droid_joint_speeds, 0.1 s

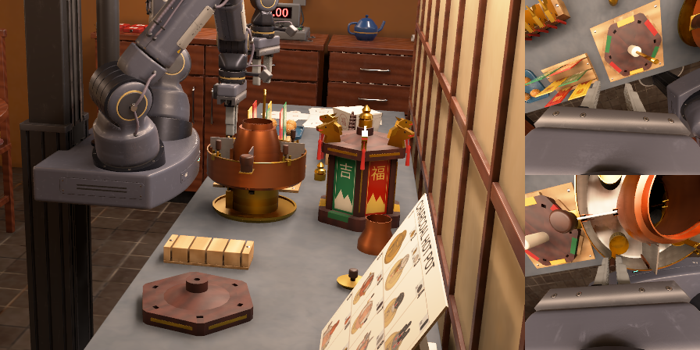R joints -38 48 30 108 -39 54 99, 247 124 180, 0 0 -100, -10 -99 0, 12. L joints 25 -5 -7 116 -20 60 -47, 285 410 261, 0 0 -100, -41 -91 0, 44. Torso joints 530. Base. Camera 560 -1842 651, -11 95 -28, 99 13 4

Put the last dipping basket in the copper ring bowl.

[0.00, 0.00, 0.00, 0.00, 0.01, 0.01, 0.00, 0.53, 0.00, 0.01, 0.00, -0.01, 0.00, 0.00, -0.01, 0.60, 0.000, 0.000, 0.000, 0.00]
